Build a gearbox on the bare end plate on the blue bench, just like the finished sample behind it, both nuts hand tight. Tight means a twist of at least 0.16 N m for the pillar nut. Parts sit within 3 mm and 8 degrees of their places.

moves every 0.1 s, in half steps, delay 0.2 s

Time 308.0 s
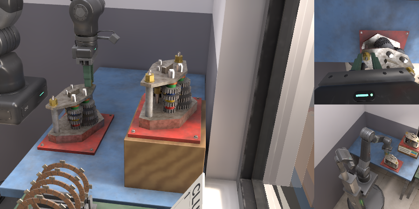C526 R446610508500600500507500400028e393482538

R498498500500382500500
R498498500500382500500
R500500500500382500500
R500500500500384500500
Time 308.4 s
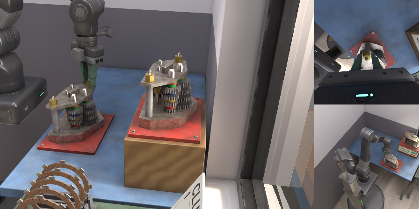C526 R446610508500600500581500442028e393482538

R500500502500384500500
R498498502500390500472
R498498500500430500500
R498498500500474500500
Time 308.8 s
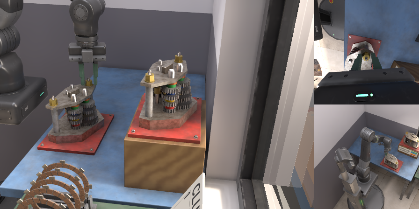C526 R446610508500600500597500523028e393482538

hold
hold
hold
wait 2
R500500502500548498500
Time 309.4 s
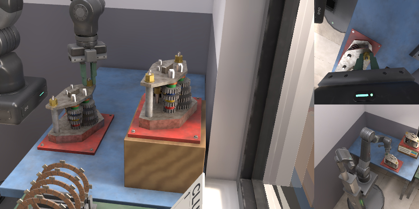C526 R446610508500600500590500543018e393482538

R500500502500598498500
R500500502500618500500
R500500502500618500500
R500500500500618500500
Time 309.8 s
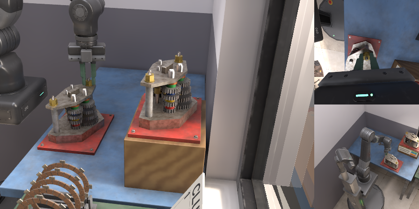C526 R446610508500600500600500499018e393482538

R500500500500618500500
R500500500500618500500
R500500500500618500500
R500500500500618500500
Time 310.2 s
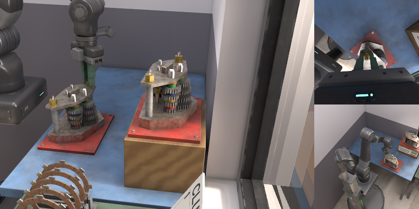C526 R446610508500600500564500423018e393482538

R500500500500618500500
R500500500500618500500
R500500500500618500500
R500500500500618500500
